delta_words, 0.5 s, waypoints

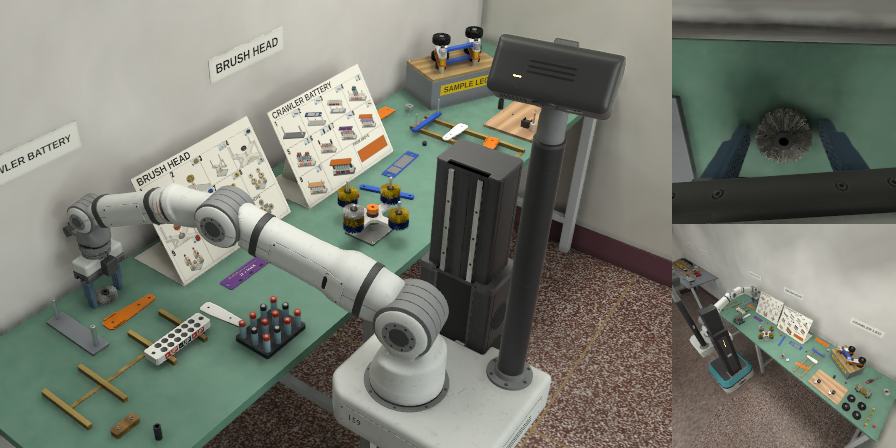R -532 1226 1452, 0 100 -1, 53 0 85, 68. Base. Camera 1239, 0 58 82, 100 0 0

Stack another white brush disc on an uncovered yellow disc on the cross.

R up 1 tipaway 0 close 21
